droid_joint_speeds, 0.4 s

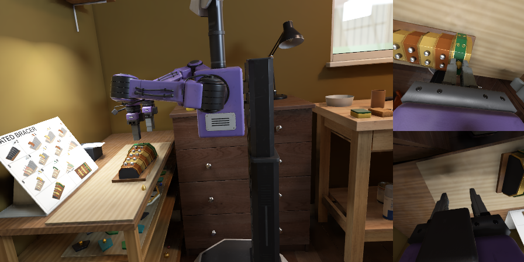R joints 126 61 48 115 -53 -89 -113, 454 -276 130, 0 0 -100, -9 100 0, 53. L joints 99 3 79 82 71 98 52, 463 -82 132, 0 0 -100, 8 -100 0, 15. Torso joints 691. Base. Camera -12 1118 444, 15 -96 -24, -99 -13 -8

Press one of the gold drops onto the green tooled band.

[0.00, 0.00, 0.00, 0.00, 0.00, 0.00, 0.00, 0.44, -0.08, 0.00, -0.04, 0.00, -0.04, -0.08, 0.05, 0.91, 0.000, 0.000, 0.000, 0.000]
